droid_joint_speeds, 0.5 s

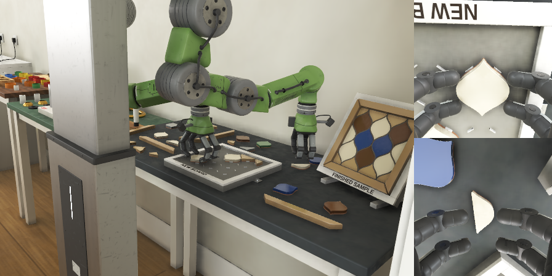R joints 5 -16 79 37 137 124 -94, 505 -235 38, 0 0 -100, -70 -72 0, 28, tips 18 -22 131, 18 22 131, -18 22 131, -18 -22 131. L joints -50 -51 74 82 131 133 92, 254 -13 23, 0 0 -100, -1 100 0, 47, tips 19 32 130, 18 -32 131, -18 -31 131, -18 31 131. Torso joints 742. Base. Camera -559 -920 463, 65 70 -29, 74 -68 3

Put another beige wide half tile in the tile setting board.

[0.00, 0.00, 0.00, 0.00, 0.00, 0.00, 0.00, 0.78, 0.000, 0.000, 0.000, 0.000, 0.000, 0.000, 0.000, 0.000, 0.000, 0.000, 0.000, 0.000, 0.00, 0.00, 0.01, -0.01, -0.01, 0.01, -0.01, 0.65, 0.000, -0.001, 0.000, 0.000, 0.004, 0.000, 0.000, 0.004, 0.000, 0.000, -0.005, 0.000, 0.000, 0.000, 0.000, 0.000]
